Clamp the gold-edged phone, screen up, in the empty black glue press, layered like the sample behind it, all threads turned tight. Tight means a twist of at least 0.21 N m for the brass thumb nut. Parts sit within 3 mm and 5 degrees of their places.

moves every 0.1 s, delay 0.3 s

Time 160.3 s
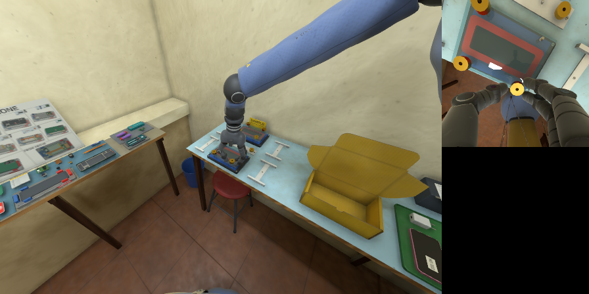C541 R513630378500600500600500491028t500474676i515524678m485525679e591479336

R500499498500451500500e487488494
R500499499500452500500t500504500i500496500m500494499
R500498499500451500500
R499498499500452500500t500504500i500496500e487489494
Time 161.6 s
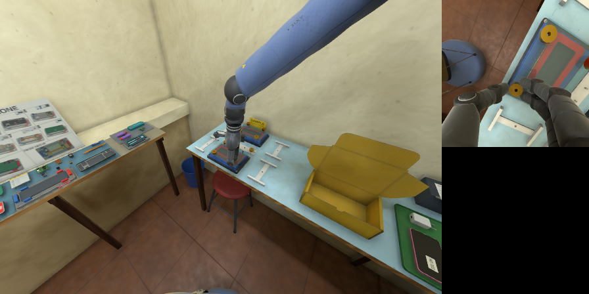C541 R513630377500600500523500597019t500477677i515516678m485521678e579468330

R499500500500546500500t500504499i500497499m500496499
R498499499500549500500i500497499m500496499
R498499499500549500500t500505499i500497499m500496499
R499500499500549499500t500505498i500496498m500495498
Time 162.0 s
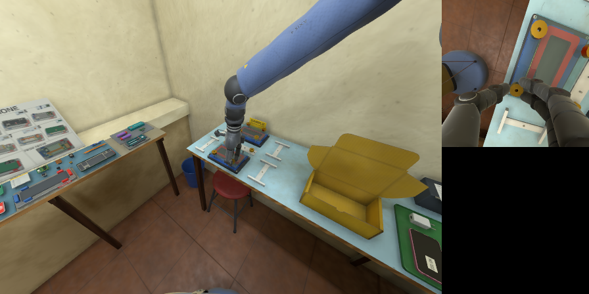C541 R513630377500600500555500584017t500478676i515515678m485520678e587474334

R498499499500549499500t500506498i500495498m500494498e510515507
R498499499500549500500
R499499499500549500500i500494498m500493498e511515506
R499499499500549500500
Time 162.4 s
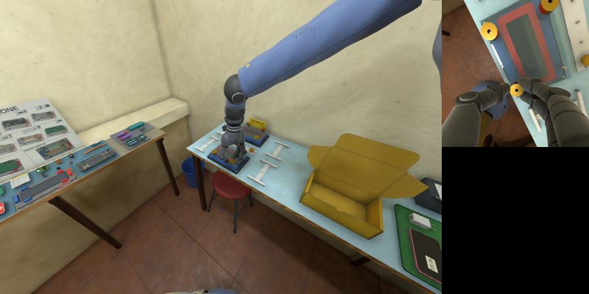C541 R513630378500600500597500524016t500479676i515516678m485520678e593481337

R498499499500549499500m500494498
R498499499500549499500e508516507
R498499498500549500500
R498499498500549500500e509515505
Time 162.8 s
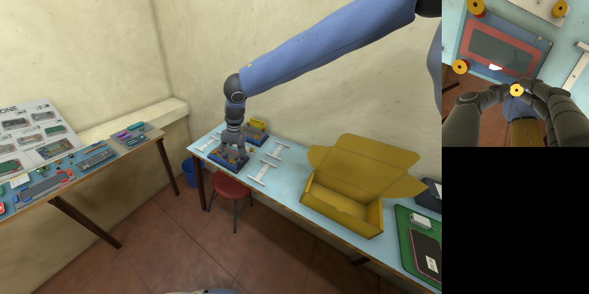C541 R513630378500600500587500452015t500479676i515515678m485519678e598487339

R497499499500549500500
R497499499500549500500
R497499499500548500500e507514505
R497499499500549500500
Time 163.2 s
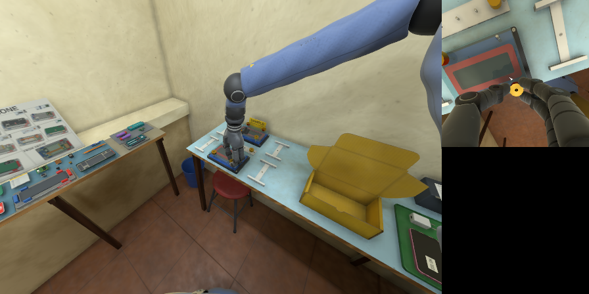C541 R513630378500600500531500405015t500479676i515515678m485519678e602493341

R497499499501549499500
R497499499501548500500e506514504
R497499499500546500500
R497499500500544500500e502507502
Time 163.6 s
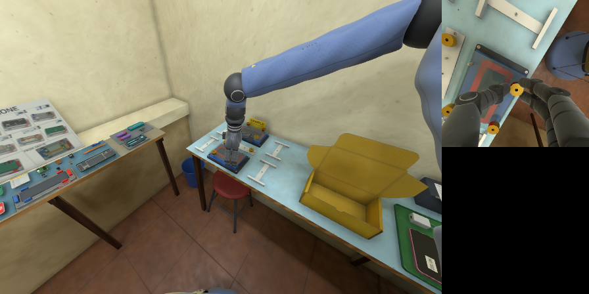C541 R514630378500600500459500409015t500479676i515515678m485519677e606500343

R497499500500544500500e500503501
R497499500500546500500i500496499
R497499500500547500500e505511503
R497499500501547500500
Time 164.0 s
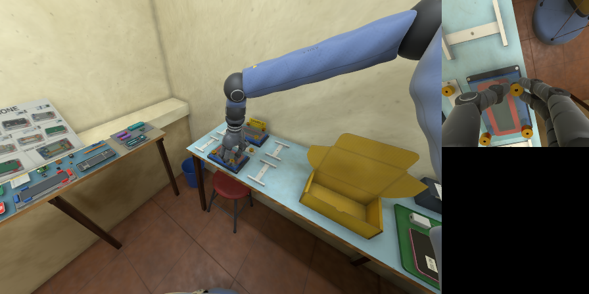C541 R514630378500600500410500457015t500479676i515515678m485519677e607502343

R498499500501547500500
R498499500500547500500e505513503
R498499500500547500500
R498499500501547500500
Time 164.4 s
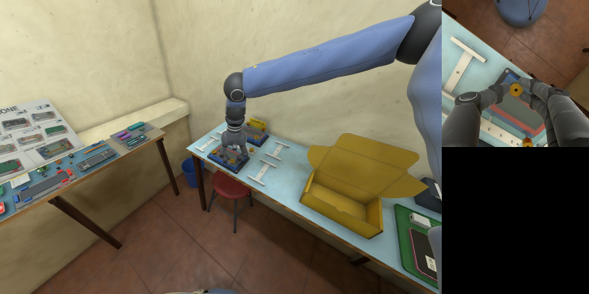C541 R514630377500600500403500526015t500478676i515515678m485518677e610507345

R498499500501547500500e503512503
R498499499500546499500t500506498m500496499
R498499499500531499500t500502499i500499499m500498499e501502501
R499499500500510500500t500499500i500501500m500501500e498493498
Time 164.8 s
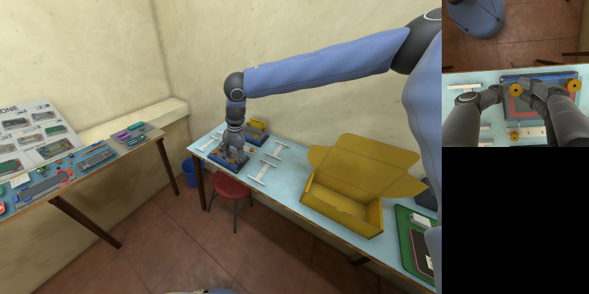C541 R513630377500600500444500583015t500478676i515515678m485518677e612512346

R499499499500499500500t500498500i500502500m500502500e497489497
R499498499500495500500t500497500i500503500m500503500e496488497
R499498500500481500500t500496500i500504500m500504500e497488497
R500499500500463500500t500497500
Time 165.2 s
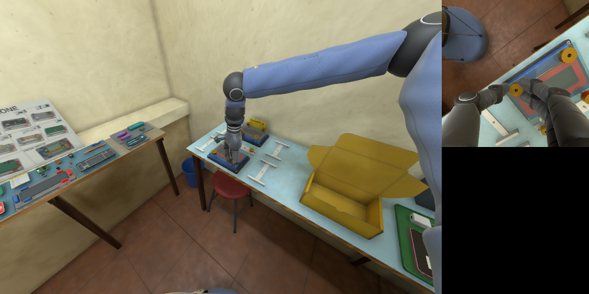C541 R513630377500600500476500597017t500477676i515515678m485519677e610510345

R500499499500455500500t500499500i500504500m500502500e498490497
R500499499500453500500i500506500m500501500
R499498500500453500500m500501500e496490497
R499499500500454500500e499497499
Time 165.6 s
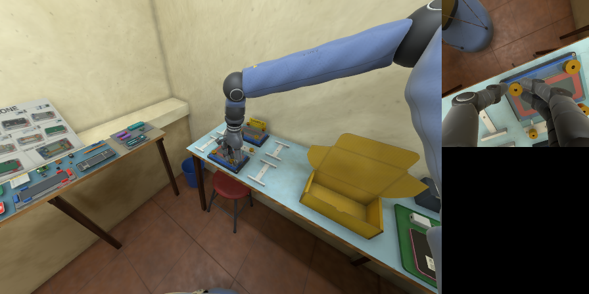C541 R513630377500600500442500581025t500474676i515519678m485523678e608504344

R499499500500456500500
R499499500500456500500
R499498500500454500500
R499498500500452500500e495489497
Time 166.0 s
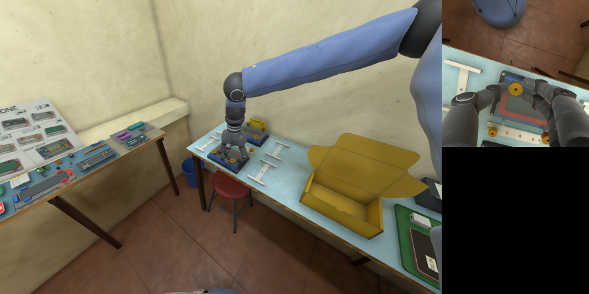C541 R514630378500600500403500524028t500474676i515524678m485524678e607501343

R498499500500452500500
R498499500500451500500e493488497
R499499500500451500500
R498498500500451500500e493488496
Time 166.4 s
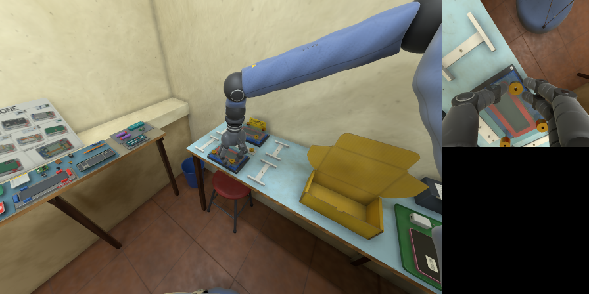C541 R513630378500600500411500455028t500474676i515525678m485524678e604497342

R498499499500452500500
R498498499500451500500e492487496
R499499499500451500500
R498498500500451500500e491488496
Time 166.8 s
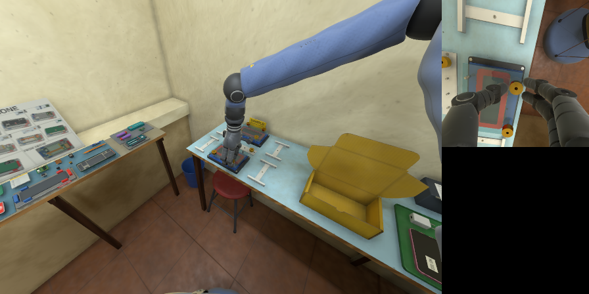C541 R513630378500600500465500406028t500474676i515525678m485524678e601491340

R498499499500451500500
R499499499500452500500e490487496
R499498499500451501500
R498498498500451500500e489488495
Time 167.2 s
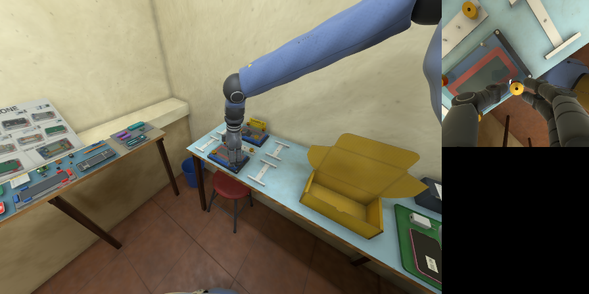C541 R513630378500600500538500407028t500474676i515525678m485524678e596485338

R498499498500451500500
R499499499500451500500e488488495
R499499499500452500500
R499498498500452500500e487488495
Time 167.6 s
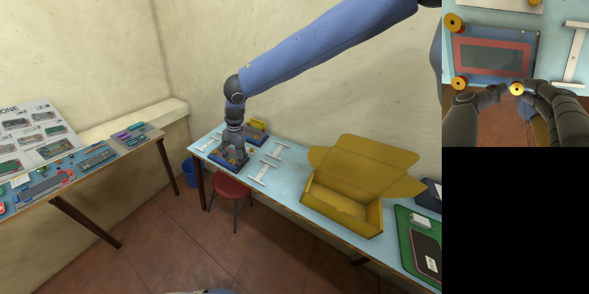C541 R512630378500600500590500457028t500474676i515525678m485524678e591479336

R500499498500451500500
R500498499500451500500e487488494
R499499499500451500500
R499498499500451500500t500504500i500496500m500496500e485489494
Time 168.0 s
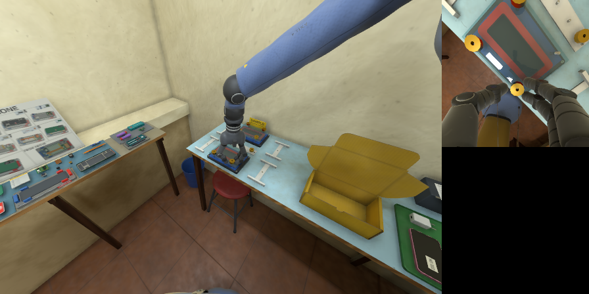C541 R513630378500600500596500529028t500474676i515525678m485524678e585473333

R500499498500451500500
R500499498500456500500t500504500i500496500
R499498499500474500500t500504500i500496500m500496500e492495498
Rt500504500i500496500m500501500
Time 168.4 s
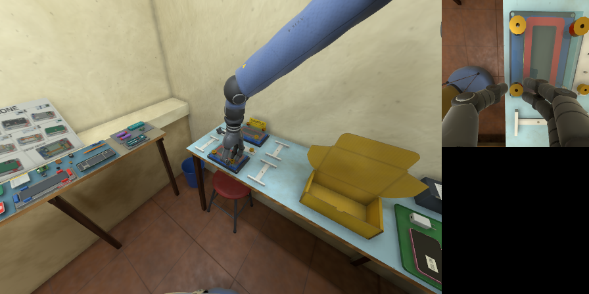C541 R513630377500600500550500587025t500476676i515523678m485523678e578467330

R499499500t500499500i500496500
Ri500496500
Ri500496500
Ri500499500
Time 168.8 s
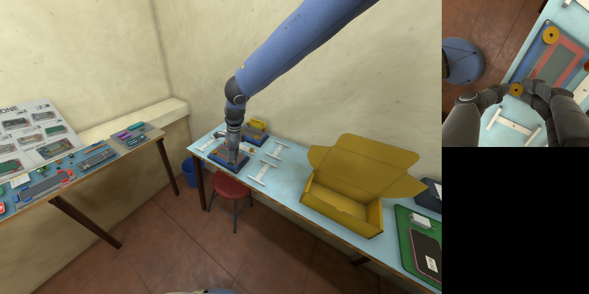C541 R513630377500600500519500598019t500479677i515519678m485521678e576465329

R499499499500505500500t500504499m500498500
R498499498500523500500t500505499i500499499e527523513
R498499499500540500500e545539521
R500500500500548500500i500497499m500497499
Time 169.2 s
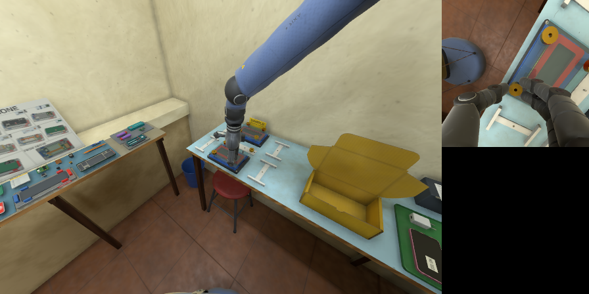C541 R513630377500600500521500598020t500476677i515517678m485522678e577466329

R499500500500549500500t500503499m500496499
R498499499500549499500t500505498
R498499499500549499500t500506498i500497499m500496499
R499500500500549500500i500496498e511516507
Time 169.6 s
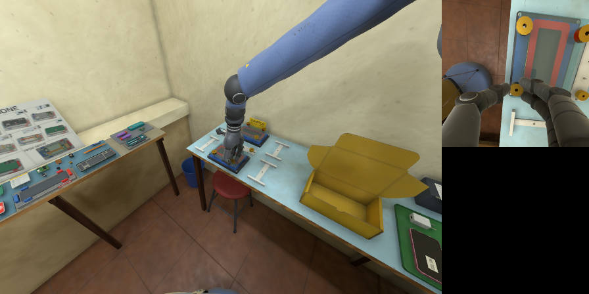C541 R512630377499600500572500569017t500479676i515516677m485521678e591478335

R499500500500549500500i500494498m500495498
R499499499500549499500t500505498
R499499499500549500500e509515506
R499500499500549500500
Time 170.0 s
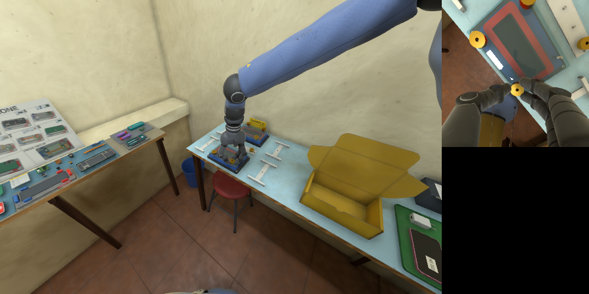C541 R513630378500600500600500502016t500480676i515516678m485521678e596484338

R499499498500549500500
R498499498500549500500e508516506
R498499498500549499500
R498499498500549499500
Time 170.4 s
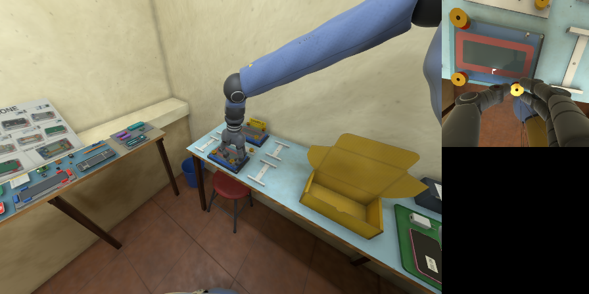C541 R513630378500600500575500434015t500480676i515516678m485520677e601491340

R497499498500549500500e508515504
R498499499500549500500
R497499499500549500500e507514504
R497499499500549500500
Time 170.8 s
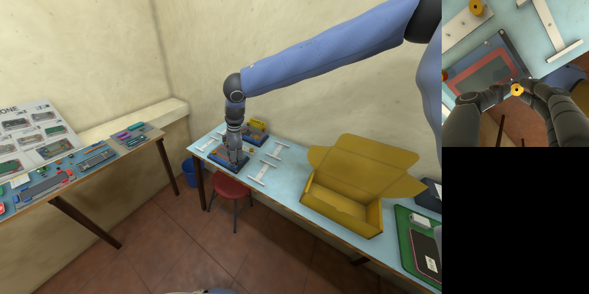C541 R513630378500600500510500400015t500480676i515516678m485520677e604497342

R497499499501546500500
R497499499501545500500e502506502
R497499499500544500500e500501501
R497499499500545500500
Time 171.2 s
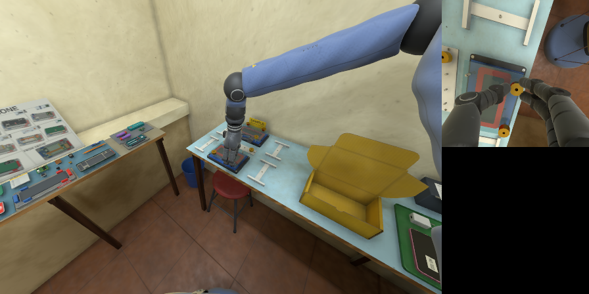C541 R514630378500600500440500420015t500480676i515516678m485519677e608502343

R497499500500546500500e505512503
R497499500500547500500t500507498i500497499m500498500
R497499500501547500500e505513503
R498500500501547500500
